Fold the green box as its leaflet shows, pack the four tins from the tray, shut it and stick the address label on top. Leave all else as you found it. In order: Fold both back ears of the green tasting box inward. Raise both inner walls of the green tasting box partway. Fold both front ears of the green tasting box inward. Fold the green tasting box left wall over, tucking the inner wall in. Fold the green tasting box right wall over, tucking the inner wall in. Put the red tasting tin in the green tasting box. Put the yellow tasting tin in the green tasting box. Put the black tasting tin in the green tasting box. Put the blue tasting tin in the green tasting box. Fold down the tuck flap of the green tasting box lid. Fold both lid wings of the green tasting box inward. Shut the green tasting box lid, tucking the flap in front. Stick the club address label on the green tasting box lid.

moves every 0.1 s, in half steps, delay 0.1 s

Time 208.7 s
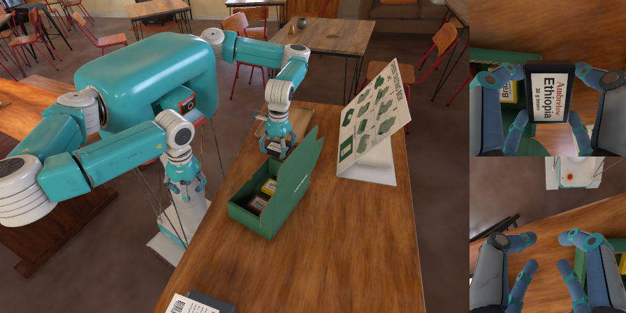C542 R455635371493600505599506510039t500474623i526500623m500526623r473500623e401575325 L522648423500600501477499597077t500547623i542500623m500457623r454500623e546601493

L460496408498506501500m497520496e463490408
L460496408497506499500m497520496
L460494408499508498500m497520496
L459496406500508500500m497520496
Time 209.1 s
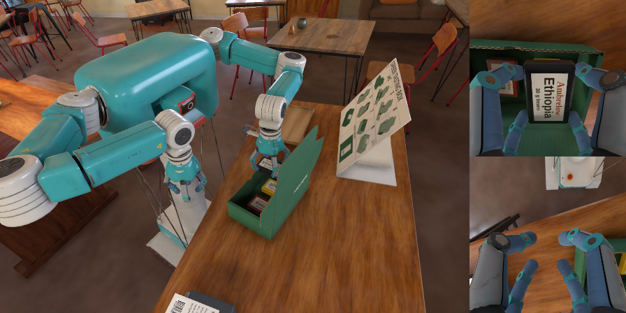C542 R455635371493600505599506510039t500474623i526500623m500526623r473500623e401575325 L514647402500600501482499598077t500547623i542500623m500457623r454500623e538599472

L461498409498506501500m497520496
L464508419497506499500m497520496
L478544453m497520496
L492578486m497520496
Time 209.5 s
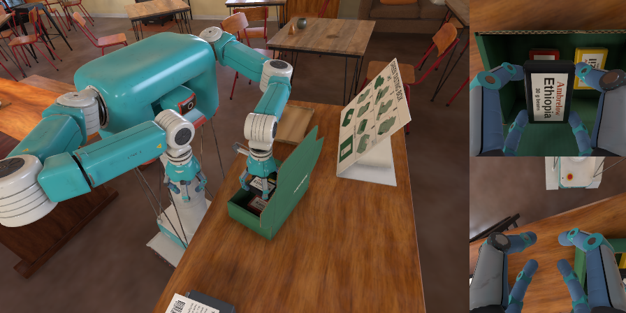C542 R455635371493600505599506510039t500474623i526500623m500526623r473500623e401575325 L506649383500600501488499599077t500547623i542500623m500457623r454500623e524598454

L501576502m497520496
L502552504m496520496
L497530504m496520496
L496516502m496520496
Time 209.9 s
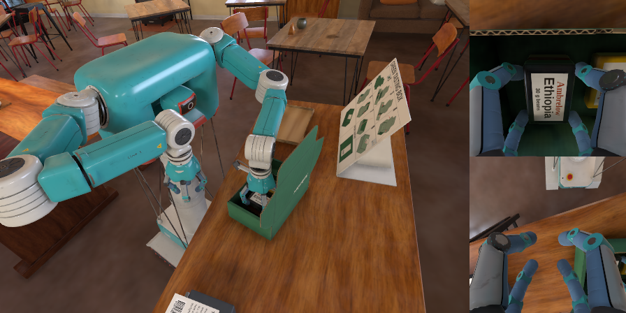C542 R455635371493600505599506510039t500474623i526500623m500526623r473500623e401575325 L506664383500600501487499599077t500547623i542500623m500457623r454500623e520606453

L499506503m496520496
L501506502i483500497m496520496
Lm496520496
Lm496520496r521500497
Lt500492500i487500498m497515498r516500498
L499504503t500497500i496500500m499505500r506500500
L499502503t500501500i501500500m500499500r499500500
L501500502t500502500i502500500m500498500r498500500
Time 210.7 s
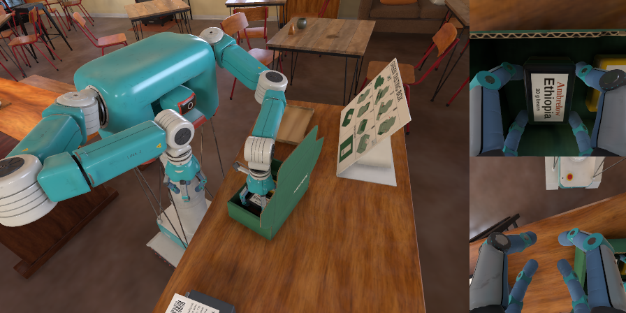C542 R454635371493600505599506510039t500474623i526500623m500526623r473500623e401575325 L506665383500600500487500599079t500548623i543500623m500456623r453500623e520607453

L499492503t500503500i503500500m500497500r497500500
L497456504t500504500i504500500m500496500r496500500e509474500
L497418506t500509500i513500500m500488500r491500500e516456500
L495416521t500506500i511500500m500490500r493500500e526456511
L500436541500498500500t500502500i507500500m500494500r496500500e538472527
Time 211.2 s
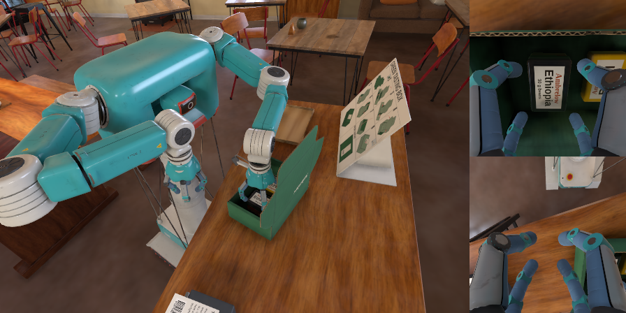C542 R455635371493600505599506510039t500474623i526500623m500526623r473500623e401575325 L506656383500600501487499599091t500554623i549500623m500450623r448500623e522602453

L512464567500494500500e550496550
L521488587501494502500e558510568
L523500595501494502500
L524500597502492499500
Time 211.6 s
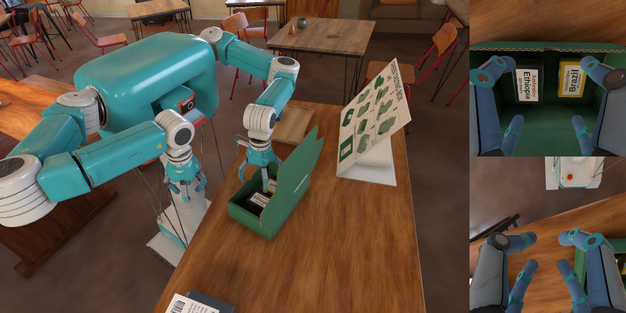C542 R455635371493600506599506510039t500474623i526500623m500526623r473500623e401575325 L508648397500600500484500599098t500556623i556500623m500444623r444500623e533599464

L523500595502492499500
L523500595500492500500
L524500597501492502500
L524500597501494502500
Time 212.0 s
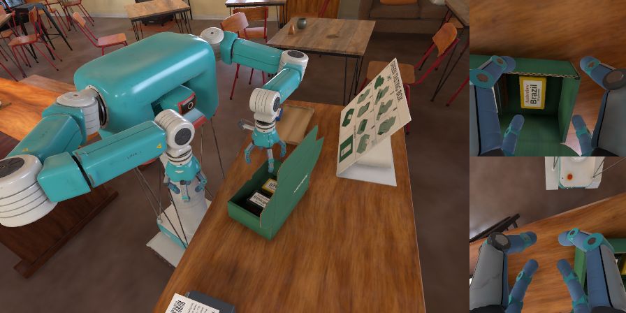C542 R455635371493600506599506510039t500474623i526500623m500526623r473500623e401575325 L513649418500600500478500598098t500556623i556500623m500444623r444500623e543602483

L523500595500494500500
L523500595500492500500
L523500595503492501500
L523500595502494499500
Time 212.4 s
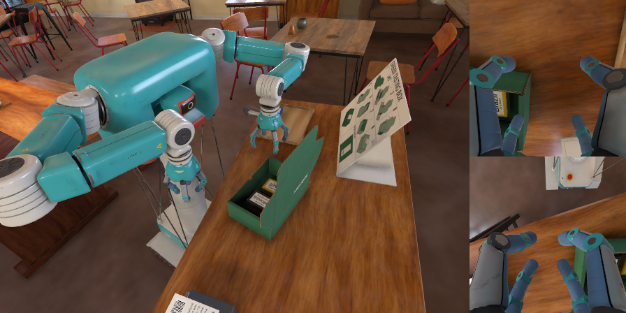C542 R455635371493600506599506510039t500474623i526500623m500526623r473500623e401575325 L518649439500600500473500596098t500556623i556500623m500444623r444500623e548602504

L525500596500494500500
L525500596500492500500
L524500597500492500500
L524500594500494500500
